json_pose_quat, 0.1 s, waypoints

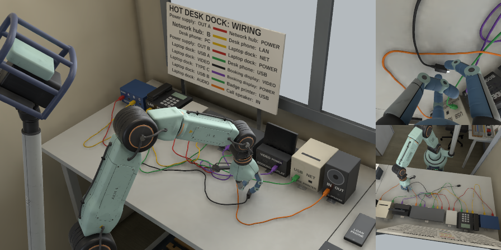R 486 -185 37, 12 2 -99, 98 13 12, 33, tips 0 28 102, 20 12 147, -19 11 147. Base. Camera -504 -883 1179, 59 56 -58, 65 -76 -7
{"arm": {"position": [0.486, -0.185, 0.037], "rotation": [0.039, 0.657, 0.751, 0.047], "gripper": 0.033, "thumb": [0.000, 0.028, 0.102], "index": [0.020, 0.012, 0.147], "middle": [-0.019, 0.011, 0.147]}, "base": [0.000, 0.000, 0.000]}

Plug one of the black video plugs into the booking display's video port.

{"arm": {"position": [0.487, -0.191, 0.041], "rotation": [0.039, 0.659, 0.750, 0.046], "gripper": 0.034, "thumb": [0.000, 0.029, 0.103], "middle": [-0.020, 0.011, 0.147]}, "base": [0.000, -0.001, 0.000]}
